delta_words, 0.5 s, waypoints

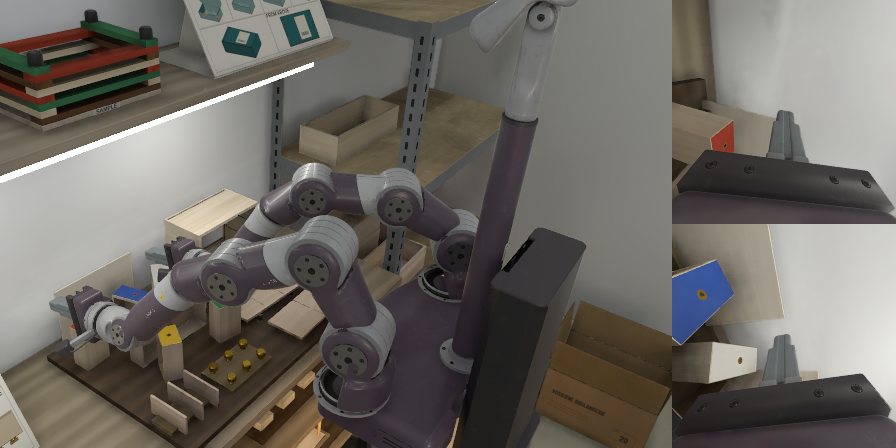R -348 864 1263, -81 21 54, -19 -98 11, 0. L -486 859 1055, -81 22 54, -18 -98 12, 0. Base. Camera 1042, 4 51 86, 100 -8 0

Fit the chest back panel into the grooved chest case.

R left 22 down 4 away 12 L left 19 down 7 away 17 open 1 B500500500
